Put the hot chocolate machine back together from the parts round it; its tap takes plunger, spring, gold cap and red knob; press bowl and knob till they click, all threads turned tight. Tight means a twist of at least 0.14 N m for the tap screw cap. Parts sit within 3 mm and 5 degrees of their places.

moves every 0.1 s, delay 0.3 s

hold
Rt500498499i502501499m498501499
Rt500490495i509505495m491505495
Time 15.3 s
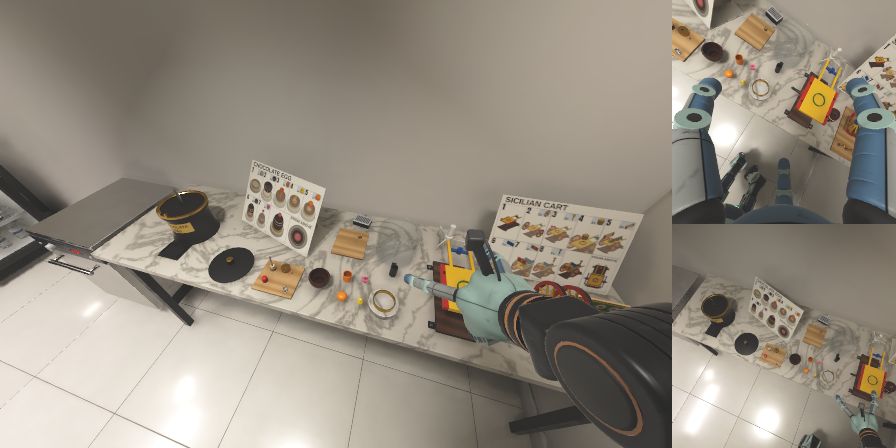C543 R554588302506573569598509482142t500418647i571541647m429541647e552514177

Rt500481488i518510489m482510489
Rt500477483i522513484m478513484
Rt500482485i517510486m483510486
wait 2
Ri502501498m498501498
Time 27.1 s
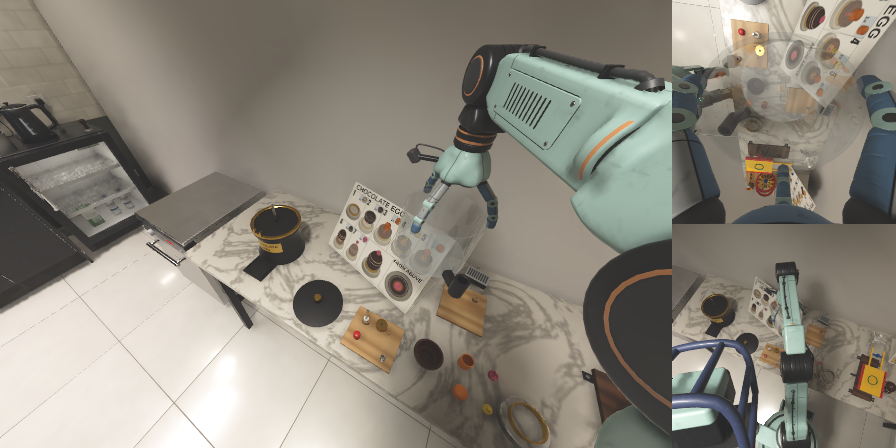C543 R559579343500600500582500557142t500408640i577543642m422544641e554530258

R500499499
B500502500
Rt500537509i465475508m537472508 B501505500
B501507500
B501510500
B501513500
Rt499538509i466475508m536472508 B501516500
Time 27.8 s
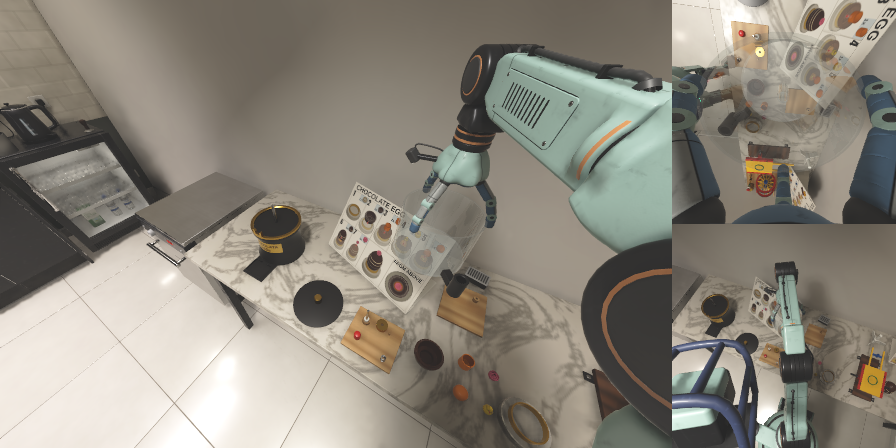C543 R559579343500600500582500557142t500408640i577543642m422544641e553530258

B501519501
B501522501
B502524500
Ri467475508 B502526500
B502528500
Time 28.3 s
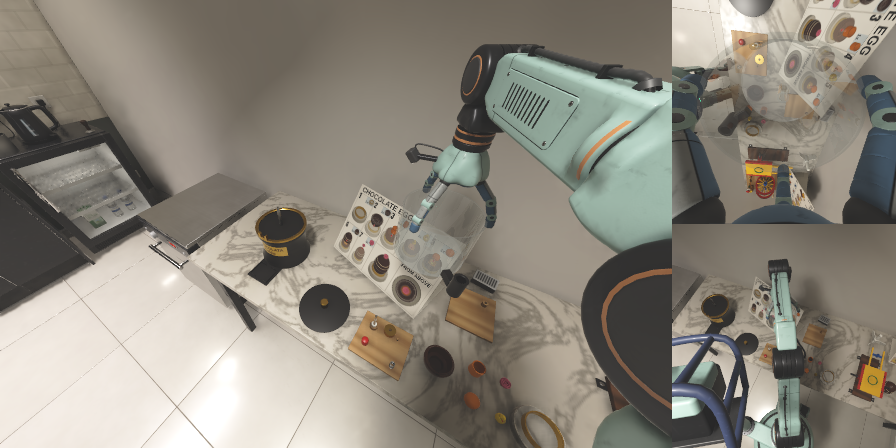C543 R559579343500600500582500557142t500408640i577543642m422544641e553530258

B502530500
B502532500
Rt499539509i468475508m535472508 B502534501
B503536501
B503536500
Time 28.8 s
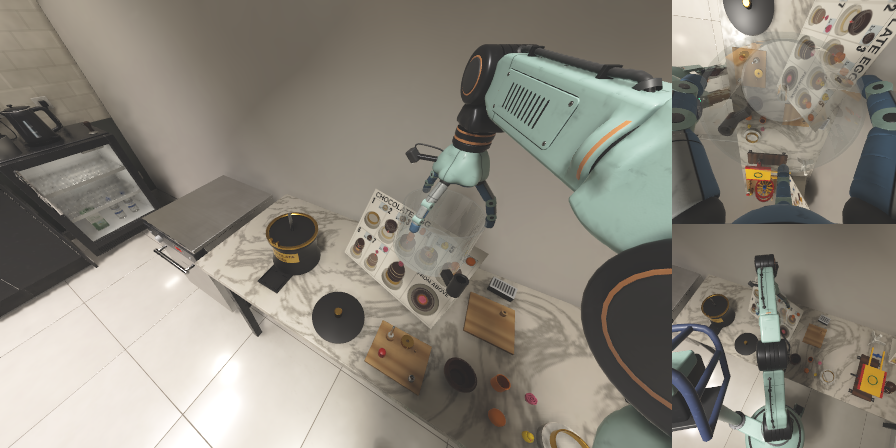C543 R559579343500600500582500557142t500408640i577544641m422544641e552530259

B503538500
B503538500
B503538500
Rt499540509i469475508m534472508 B503539500
B503540501
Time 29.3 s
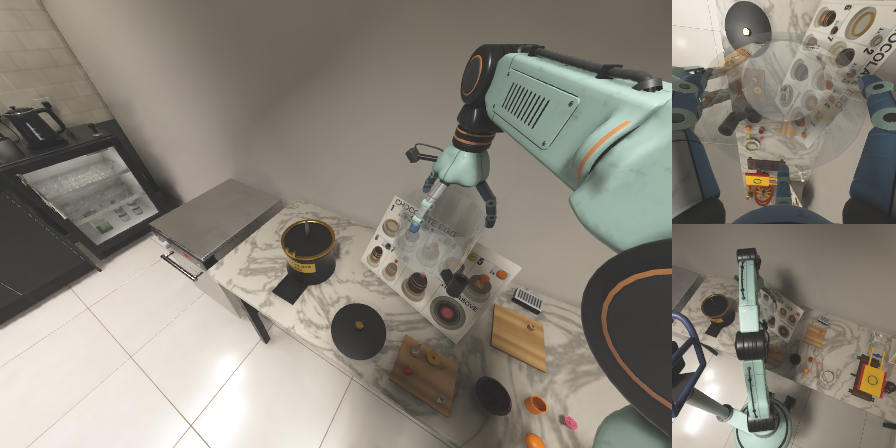C543 R559579343500600500582500557142t500408640i577544641m422544641e552530259

B502540501
B502538500
B503538500
Ri470475508m533472508 B503537500
B503536501
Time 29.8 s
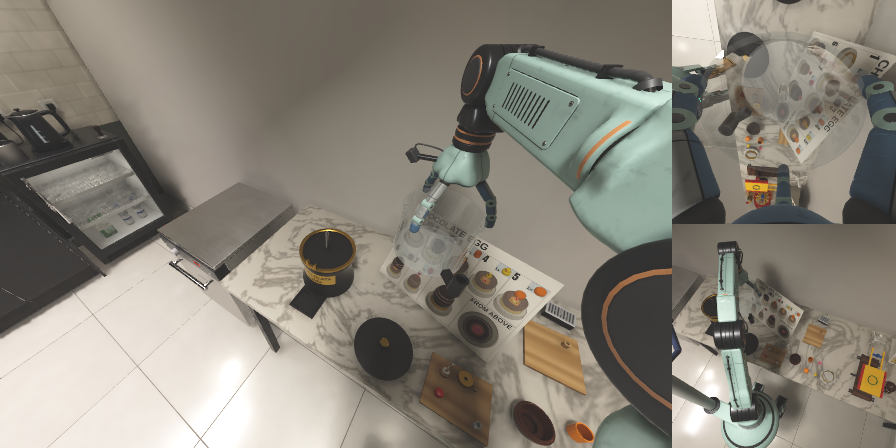C543 R559579343500600500582500557142t500408640i577544641m422544641e552530259

B502535501
B502533500
Rt499541509i471475508 B502531500
B503530500
B502528500
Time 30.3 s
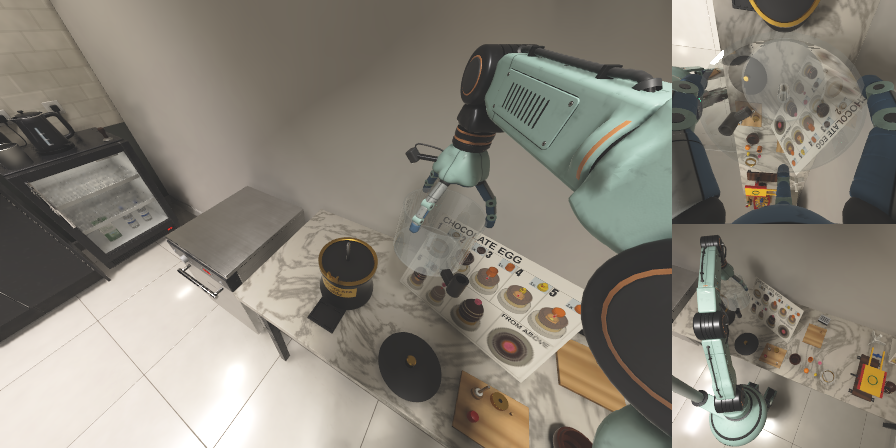C543 R559579343500600500582500557142t500409640i577544641m422544641e552530259

B502525500
B502523500
Rt499541509i472475508m532472508 B502521501
B501518501
B501515500
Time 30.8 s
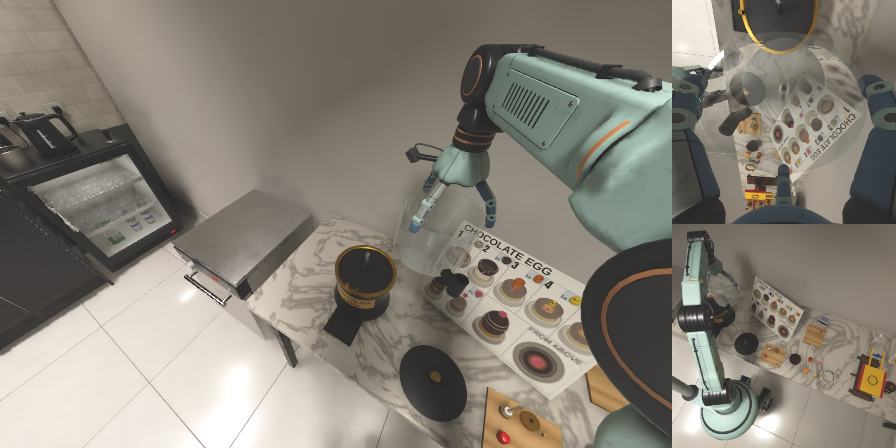C543 R559579343500600500582500557142t500409640i577544641m422544641e553530259

B501513500
B500510500
Rt499542509m531472508 B500507500
hold
hold
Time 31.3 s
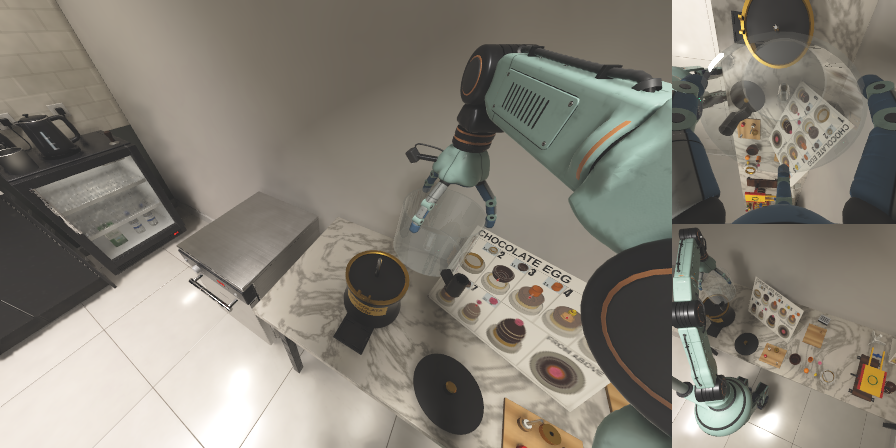C543 R559579343500600500582500557142t500409640i577544641m422544641e554530258

hold
R493502502500504500500
R483505504500509500500
R475509507500517500500t499542509i473475508m530471508
R471511508500524500500
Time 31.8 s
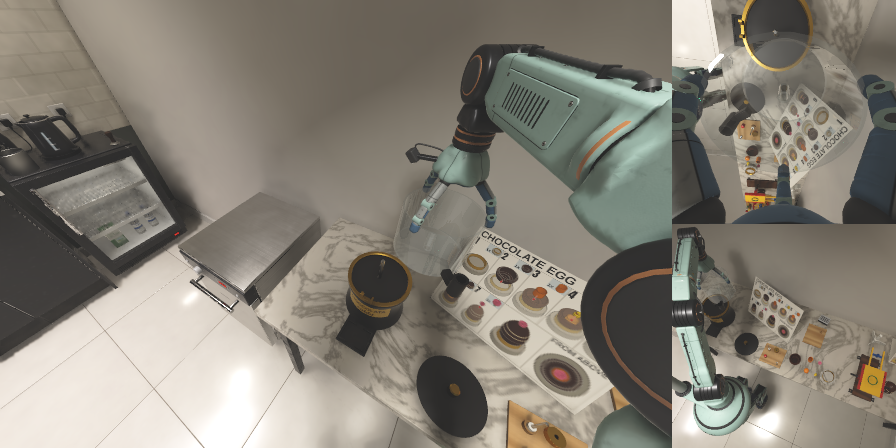C543 R559579344500600500583500556142t500409640i577544641m422544641e553530258

R468512509500528500500
R468513509500529500500
R471514507500525500500
R477515506500519500500
R486514503500510500500
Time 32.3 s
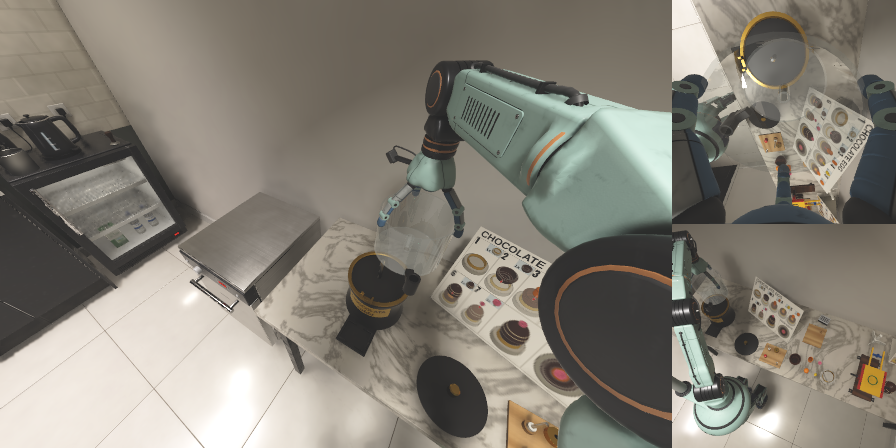C543 R546585347500600500597500525142t500409640i577544641m422544641e549532261

R494512501t499543509i474475508m529472508
R499506499500500501500
hold
hold
hold
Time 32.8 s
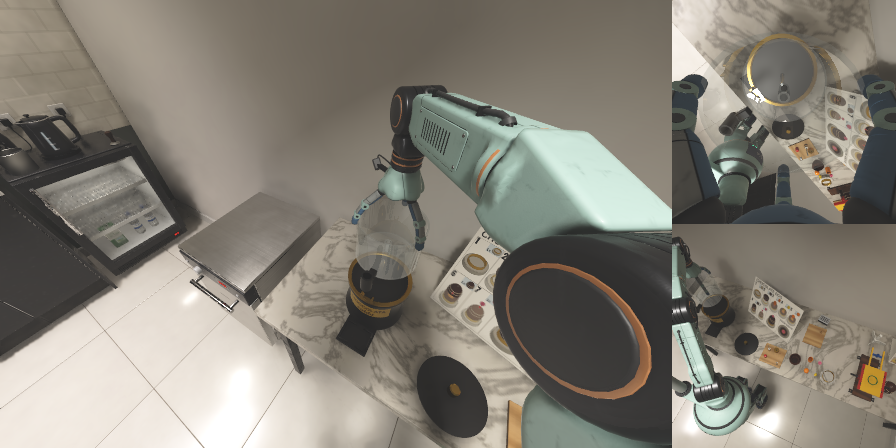C543 R536593350500600500600500496142t500409640i578544641m422544641e545535264

hold
R500500498
R499502496t499544509i475476508m528471508
R499505496
R499507498
R500507500
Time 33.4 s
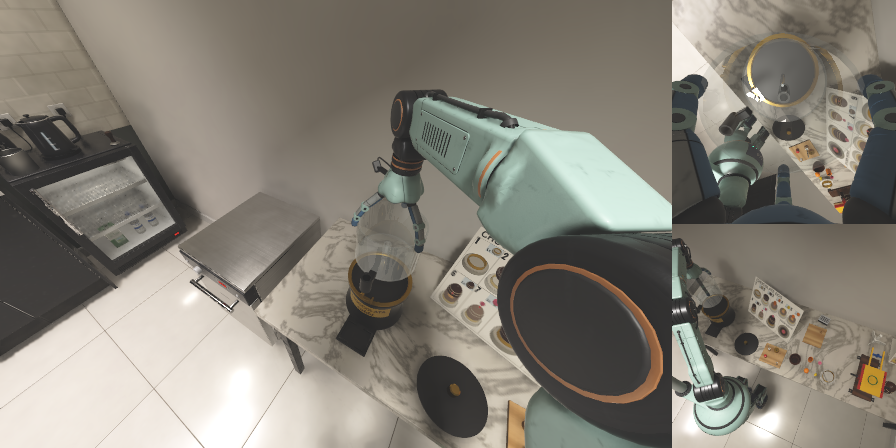C543 R536594349500600500600500496142t500409640i578544641m422544641e545534263

R500507500
R500507500
R500506499
hold
Rm527472508
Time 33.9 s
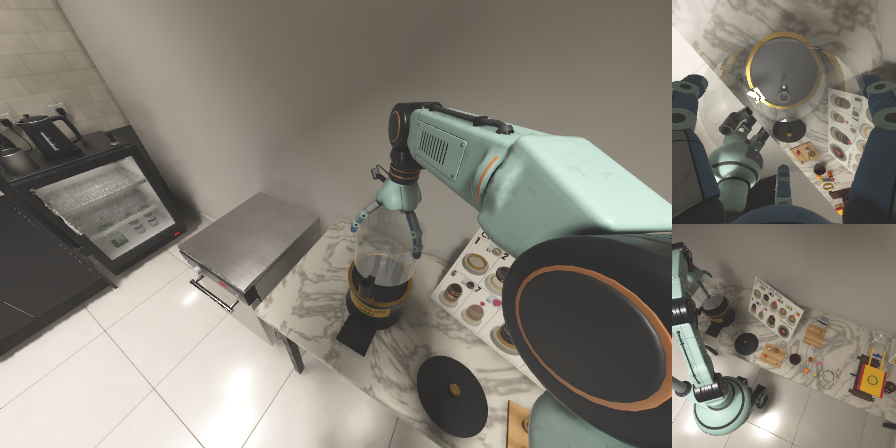C543 R535599349500600500600500496142t500409640i578544641m422544641e545534263

hold
hold
R501507499
R501516499
R500526500
R500530499
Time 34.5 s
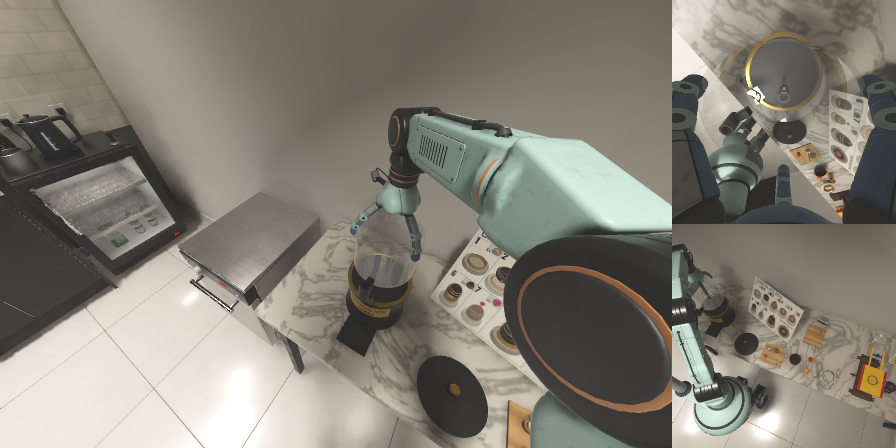C543 R535601349499600500600501496142t500409640i578544641m422544641e545533263

R500527499i476476508m526471508
R501520499
R501514499
R500512499
R500511499
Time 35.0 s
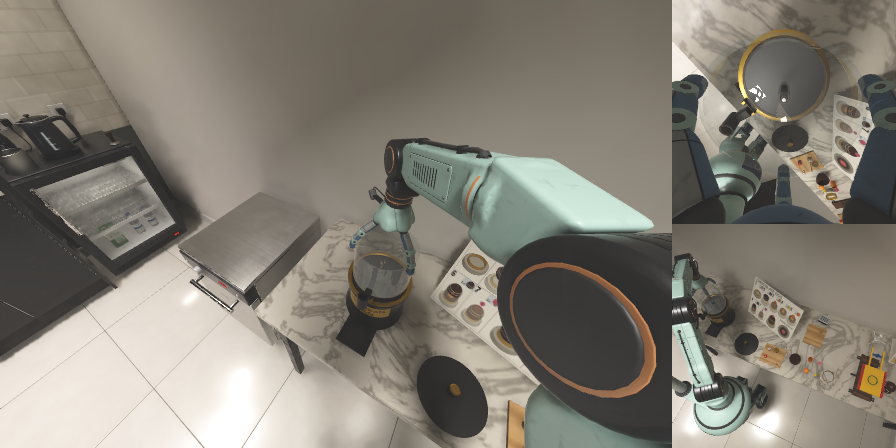C543 R535615349499600500600501496142t500409640i578544641m422544641e546535264

R500510499
R501511499
R501515499
R500515499t500531509i455476509m544475509
R500514498
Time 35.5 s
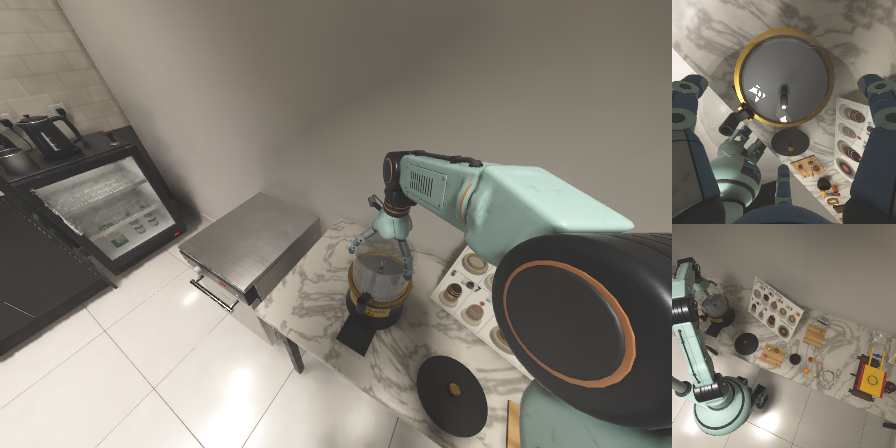C543 R535619350499600501600501496142t500409640i578544640m422544641e545536266

hold
hold
R500508498
R500503498
R500499498500499499500
R500496498
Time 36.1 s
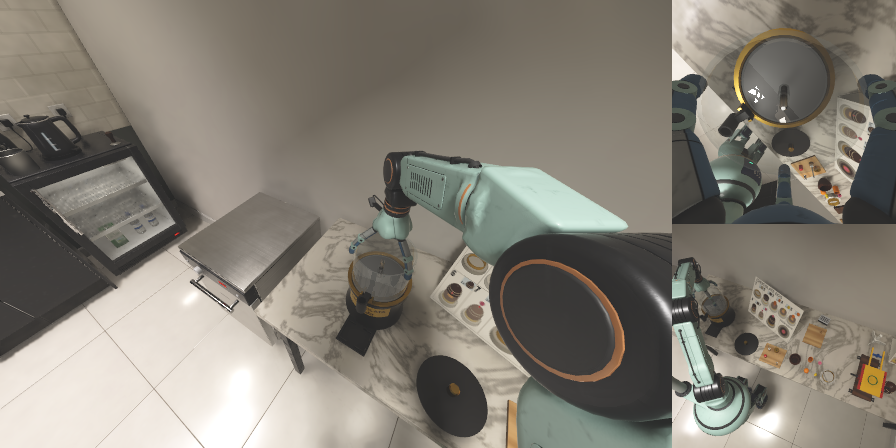C543 R535620350498600500600502495142t500408640i578544640m424545641e546537266

R500495498
R499497498t500524508i467482509m532481509
Rt500508503i489494505m511494505
Rt500499499i501501499m499501499
Rt500497498i503502498m497501498
Rt500495496i504502497m496502497
Rt500489492i509506494m489506493
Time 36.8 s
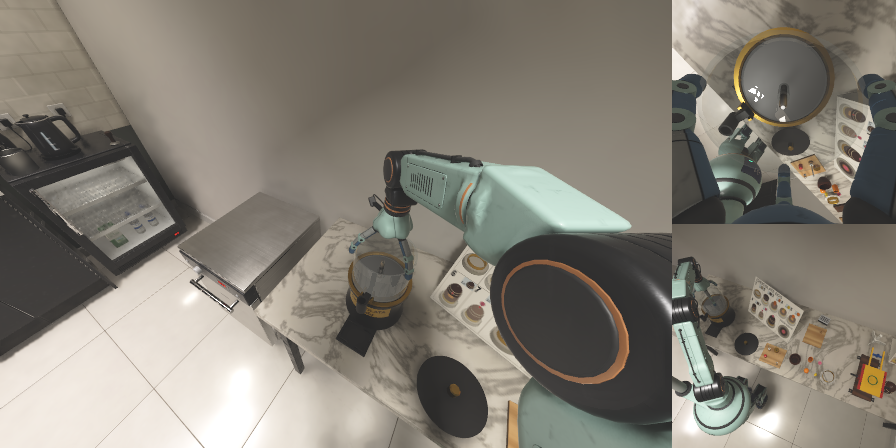C543 R535619349499600499600501495142t500408639i579544640m423545641e546536265

Rt500492494i511507492m491505494
R500500500t500496498i508506495m495503497
R500499500t500501501i500501500
R500491500m499500500
R501480500t500506505i495497503m505497504
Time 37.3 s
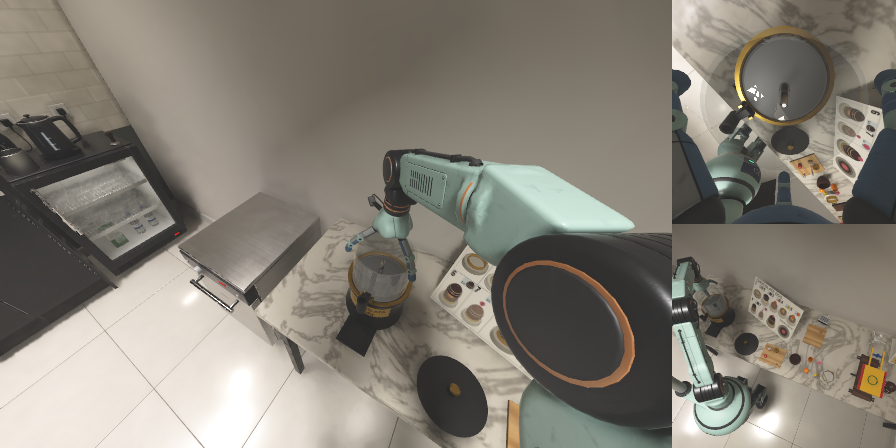C543 R535618349499600500600501496142t500397632i589551633m413550635e545536265

R506469498503501499500t500512509i490494508m510494508
R515462496505502498500i490494507m509495507
R533468490506505497500t500511508i489494509m511494508
R550478486506508495500t500510506i489494507m510494506
R557485485507509493500t500509505i490495506m510494505
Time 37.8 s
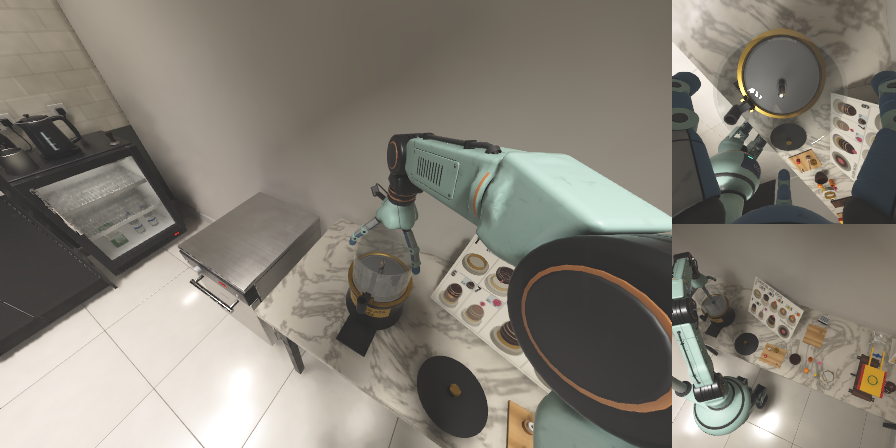C543 R537608348500600503600500495142t500406639i584548637m418547639e546533262

R557488485507509493500t500509502i489494503m510494502
R557489484507509492500t500507501i491495502m510494501
R559490484508509491500t500505500i489493501m511494500
R558493484508508491500t500504500i489494500m510494500
R558495484507507490500t500507500i490494500m504498500
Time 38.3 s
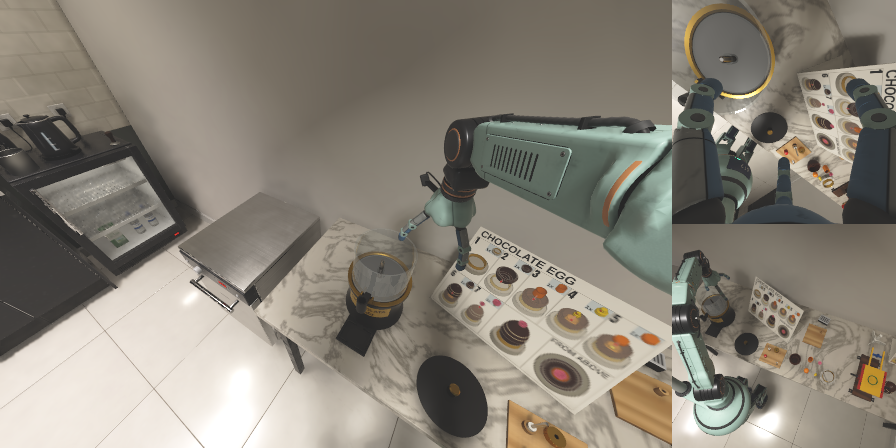C543 R566597341512598515597491480141t500421647i568540646m433538647e553523248

R559496484507507490500t500509500i497498500m504498500
R559498484507507490500t500509500i498498500
R558500484507507489500t500503501i495497501m505497501
R558500485507506489500t500510502i479488500m520488500
R559501485506505489500t500502499i499500500m501500500
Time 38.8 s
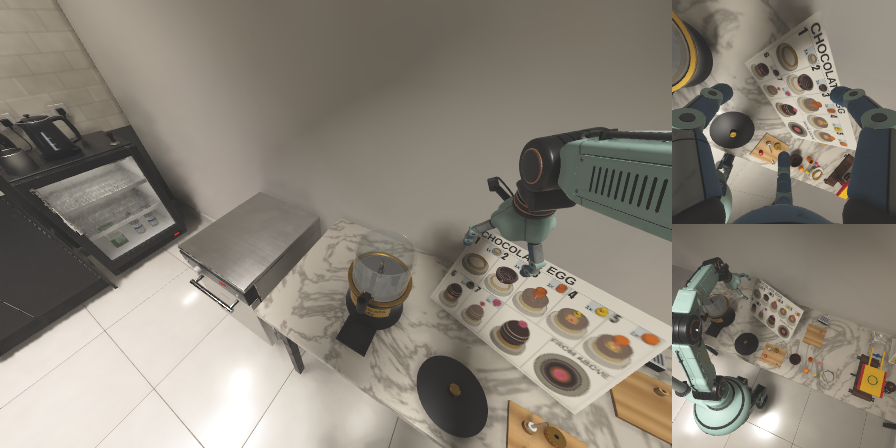C543 R602594331533591526590478462115t500433647i556533647m444532647e558517234

R560501484506505489500i502501500m498501500
R559501484506504490500t500498498i510506499m490506499
R560501485506503490500
R559501485505503490500
R560501484505503490500
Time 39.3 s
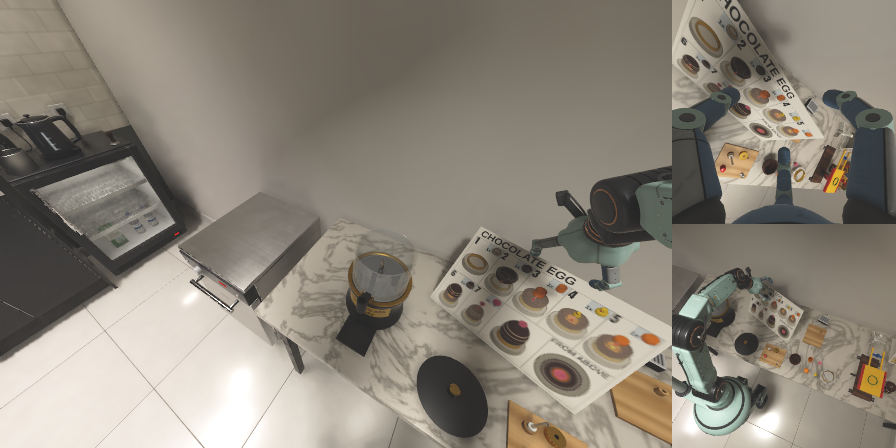C543 R635594322552579532580467450106t500437647i552530647m448530647e562517230

R561501484505502490500
R559501485505501491500
R561502484505500491500
R561501484504499492500
R561501484504499492500
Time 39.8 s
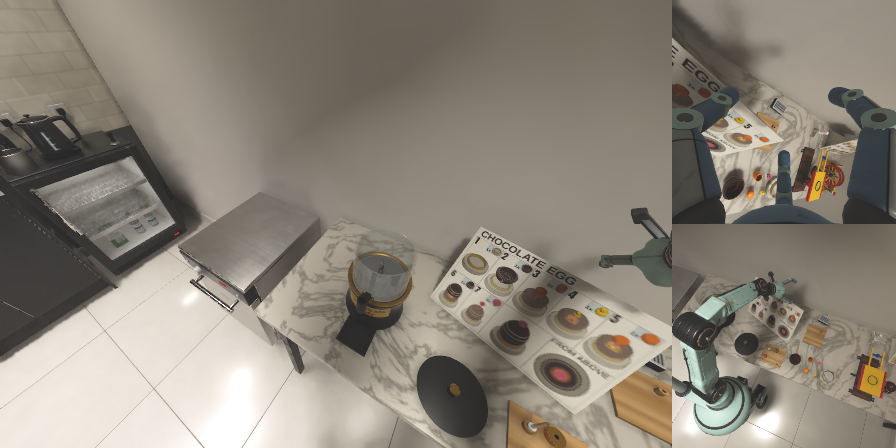C543 R668594314566566537572459444110t500437646i554531647m445532646e571520232

R562501484505499491500
R561503485504498491500
R560508485503497492500
R557519486503497493500
R551531488502497495500
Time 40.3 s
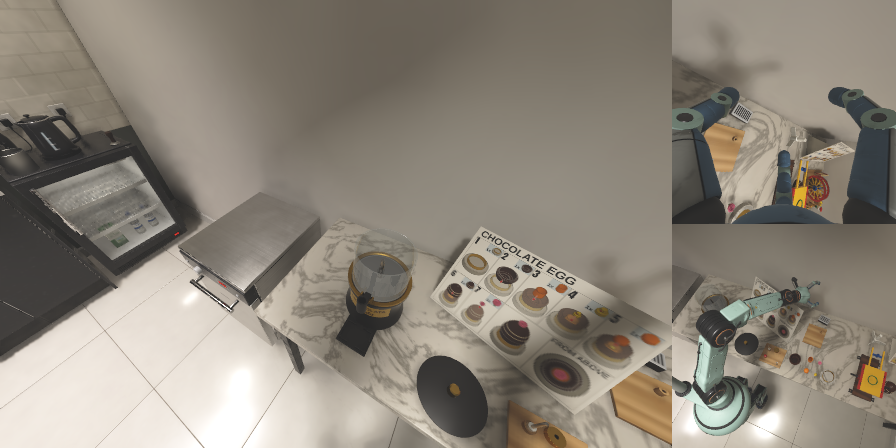C543 R697594306573553542567454442110t500437646i554531647m445532646e583525234

R538545491501495497500
R524555494500494499500
R512561497500493502500
R504562500500493503500
R500563501500493503500
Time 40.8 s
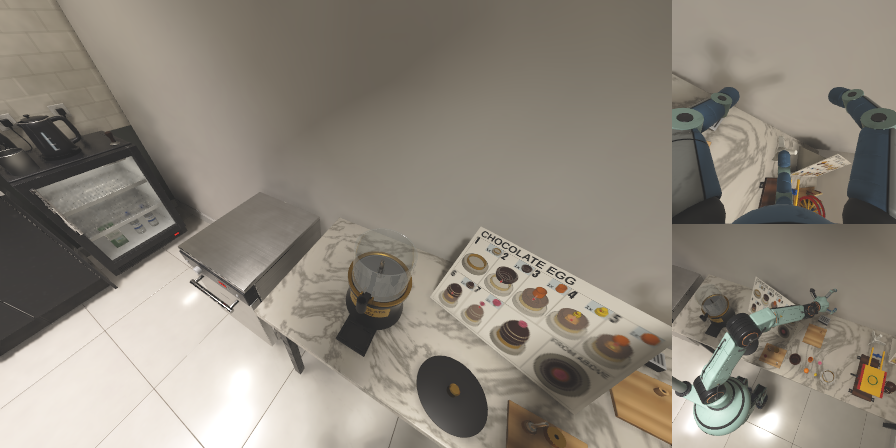C543 R723614299573546550568450447110t500437646i554531647m445532646e607543236

R500562500500493504500
R500560500501493504500
R500556501501494503500
R501548502501496503500
R502539502500497502500
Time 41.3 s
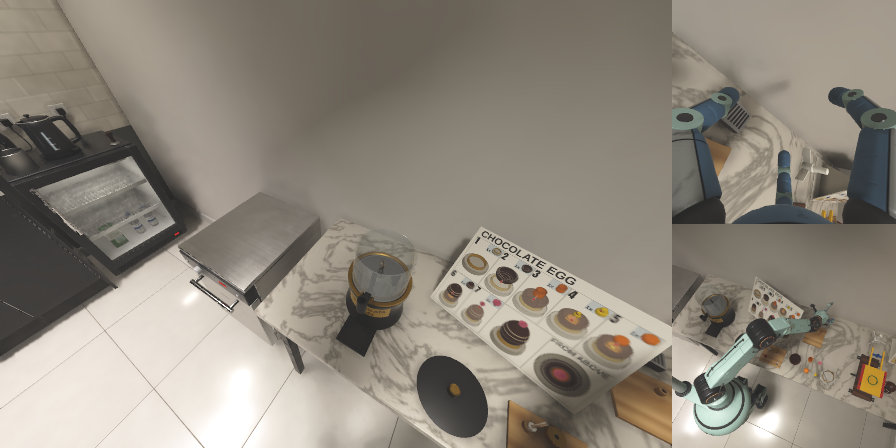C543 R724644299564550558577454455110t500437646i554531647m445532646e618558238

R501527501
R501518501
R501509501
hold
hold
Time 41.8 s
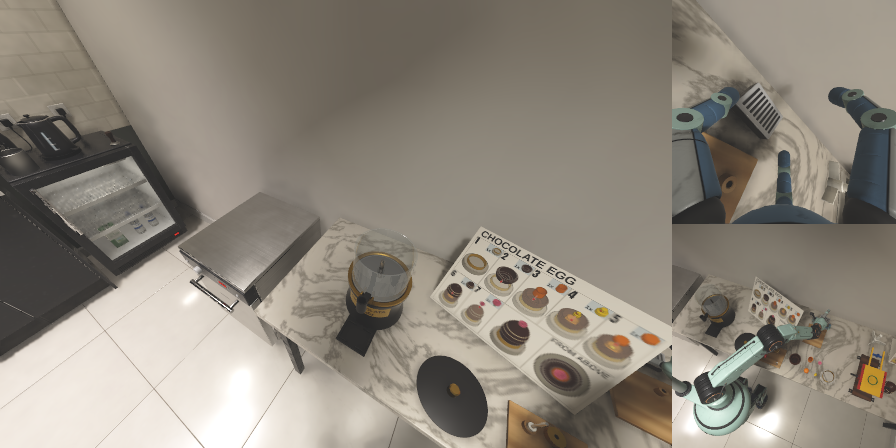C543 R724667300559552562581457460110t500437646i554531647m445532646e627576239

hold
hold
R502504504
R504508508501499500500
R506513509
R507516508
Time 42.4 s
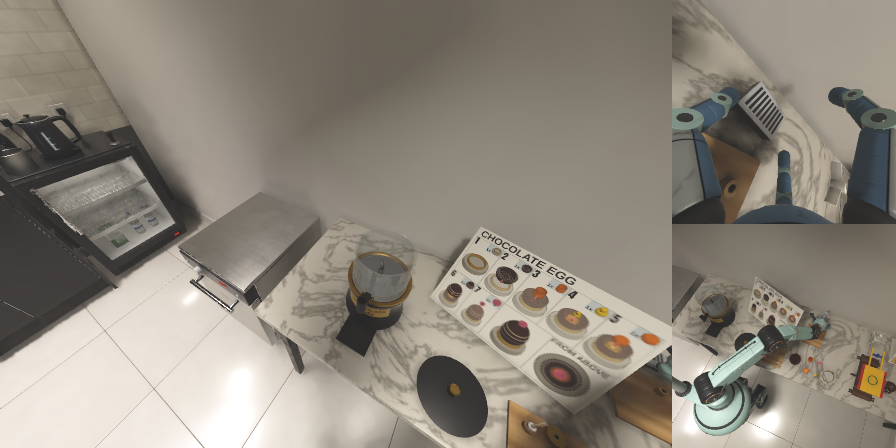C543 R725668300559552562581457460110t500437646i554531647m445532646e627577239

R506514507
R504510505
R502505502
hold
hold
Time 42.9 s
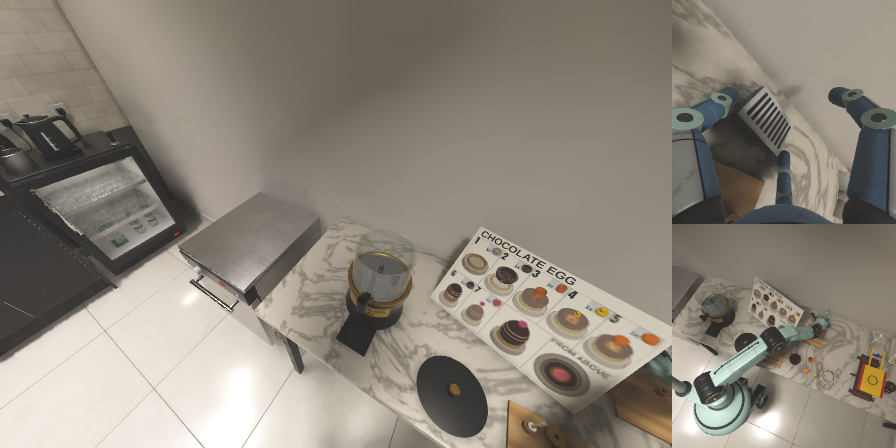C543 R728675305558551563581457460110t500437646i554531647m445532646e629587241

Rt500509500i496497500m505497500
hold
Rt500507500i496497500m505497500
Rt500501500i495498500m505497500
Rt500499500i495498500m505497500
Ri495498500m505497500
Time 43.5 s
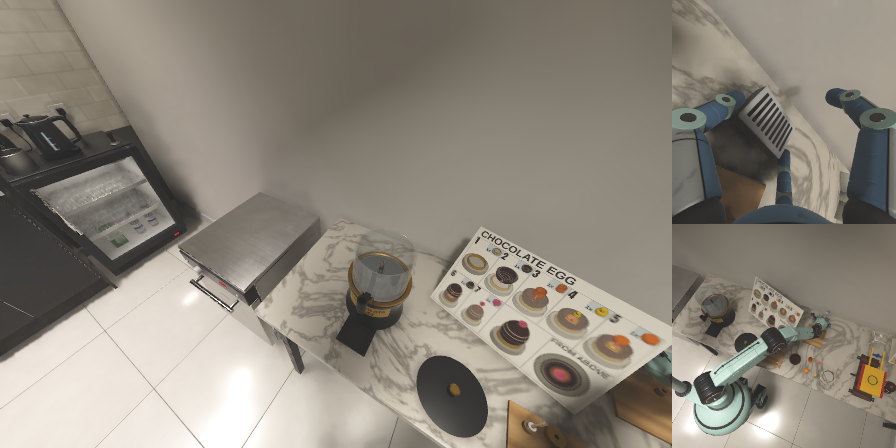C543 R728675305558551563581457460099t500445646i551529646m450529646e629588241

Rt500502500i496497500m505497500
Rt500503500i496497500m505497500
Rt500499500i496497500m500500501
Ri496497500m499500500
Ri495498500
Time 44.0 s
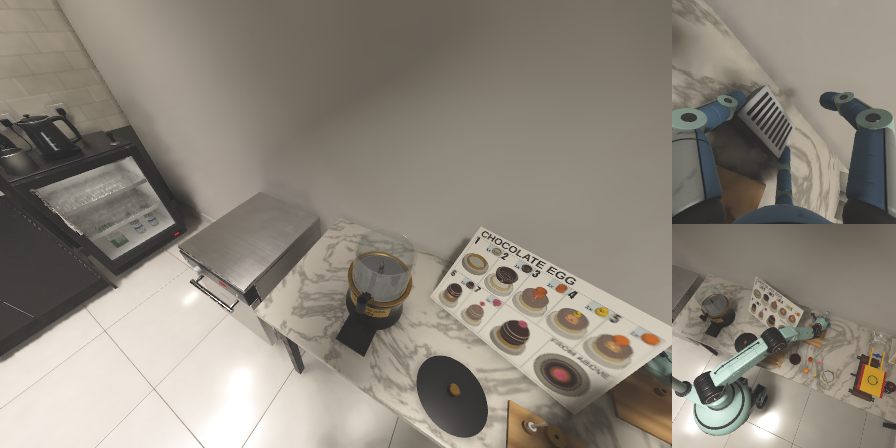C543 R728675305558551563581457460090t500445646i545526646m455526646e629588241

Ri496498500
Ri496498500
Ri496497500
Ri496497500
Ri496498500
